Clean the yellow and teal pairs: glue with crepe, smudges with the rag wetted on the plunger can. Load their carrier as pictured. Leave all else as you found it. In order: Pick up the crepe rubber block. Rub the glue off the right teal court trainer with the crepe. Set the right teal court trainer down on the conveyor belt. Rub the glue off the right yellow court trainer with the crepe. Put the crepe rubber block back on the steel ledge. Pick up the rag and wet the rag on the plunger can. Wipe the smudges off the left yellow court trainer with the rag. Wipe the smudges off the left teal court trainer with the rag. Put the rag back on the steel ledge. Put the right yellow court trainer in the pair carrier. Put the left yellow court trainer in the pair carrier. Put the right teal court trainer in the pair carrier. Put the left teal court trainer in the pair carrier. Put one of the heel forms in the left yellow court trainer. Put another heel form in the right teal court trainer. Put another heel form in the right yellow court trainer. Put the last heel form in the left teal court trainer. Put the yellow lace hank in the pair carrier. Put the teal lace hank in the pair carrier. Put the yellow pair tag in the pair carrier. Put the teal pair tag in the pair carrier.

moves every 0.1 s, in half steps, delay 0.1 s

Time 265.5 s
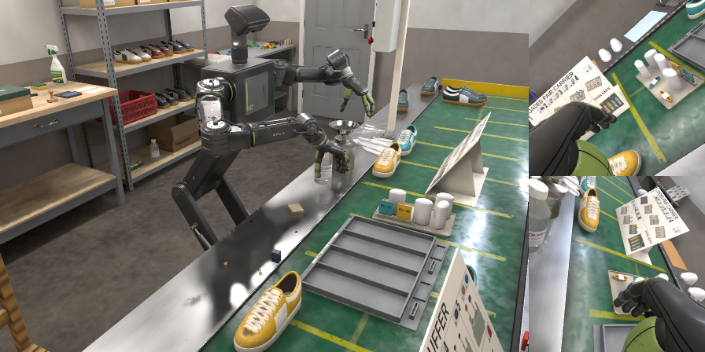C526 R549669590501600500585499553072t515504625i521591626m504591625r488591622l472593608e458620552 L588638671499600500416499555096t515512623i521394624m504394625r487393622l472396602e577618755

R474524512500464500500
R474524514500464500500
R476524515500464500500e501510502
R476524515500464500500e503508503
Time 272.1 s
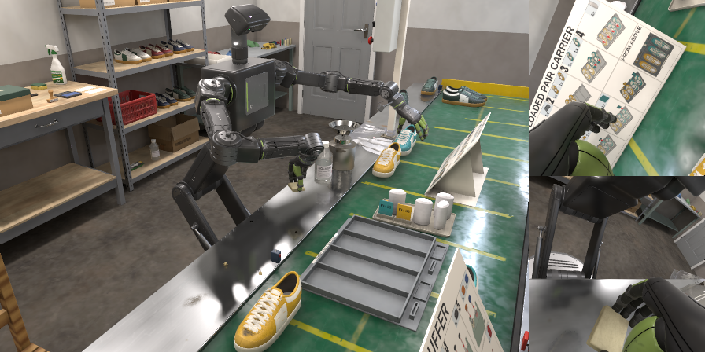C526 R523686603500600500471500596049t515515624i521580625m504580626r488573621l473576609e464629556 L663677702524594524431499573096t515512623i521394624m504394625r487393622l472396602e575628754

Rt501525495m500490498 L552524517504506491500
Ri499485498 L525510508
Rt502525495
Rr500499500
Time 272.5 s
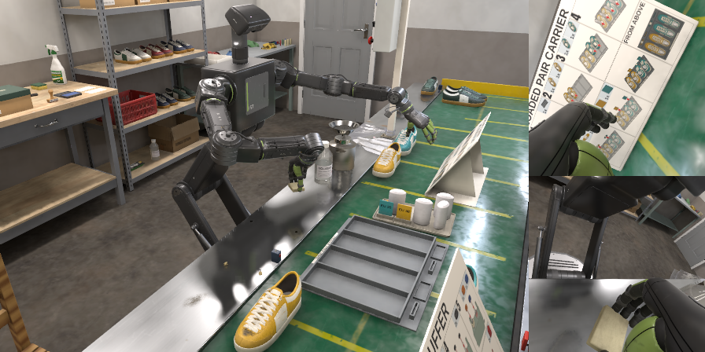C526 R523686603500600500471500596049t515515624i521580625m504580626r488573621l473576609e464629556 L670680704528593525433500575096t515512623i521394624m504394625r487393622l472396602e577629749

hold
hold
hold
L497496497
R498498500 L495494497
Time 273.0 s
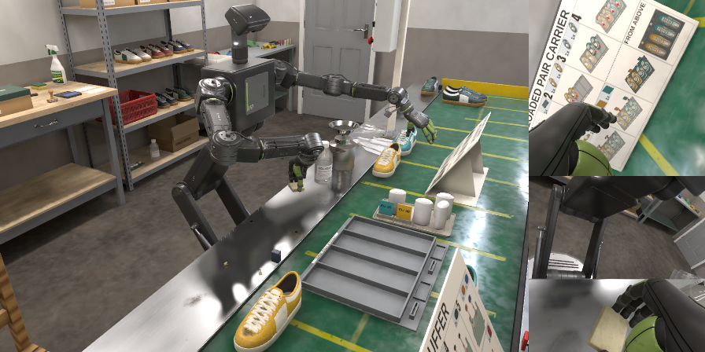C526 R523686603500600500471500596049t516515624i520580625m504580626r487573621l473576609e464629556 L670680704528593525433500574096t515512623i521394624m504394625r487393622l472396602e577630749

hold
hold
hold
L498496500 B502501504
Rt500524495i500486498 B507504517
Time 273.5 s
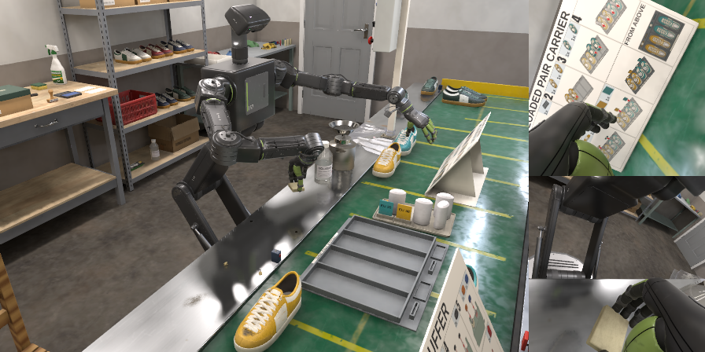C526 R524686603500600500471500596049t516515624i520580625m504580626r487573621l473576609e465629556 L670680704528593525433500574096t515512623i521394624m504394625r487393622l472396602e577629749

B514509535
B520514551
B524516560
B525517563
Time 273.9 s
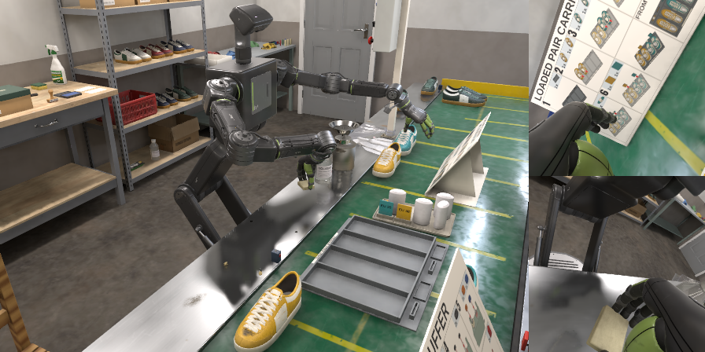C526 R540686609500600500460500592049t515515624i521580625m504580626r487573621l473576609e492629557 L673679727525593528425500566096t515512623i521394624m504394625r487393622l472396602e576629763

B523516559
B519513548
B513508532
B505503514
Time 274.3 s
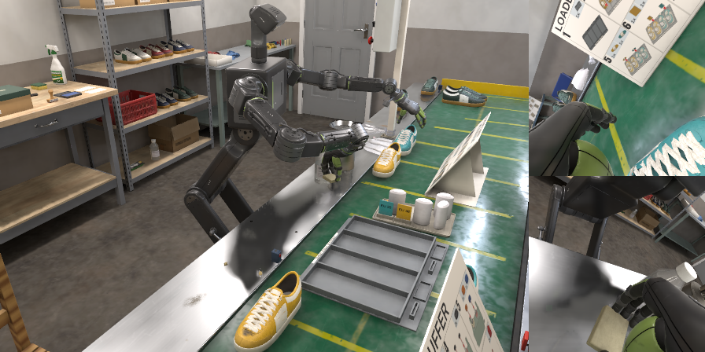C526 R562686623500600499445500584049t515515624i521580625m504580626r487573621l472576609e519629562 L675680761520593531415500553096t515512623i521394624m504394625r487393622l472396602e572629780

L493492494502500500500
hold
hold
hold
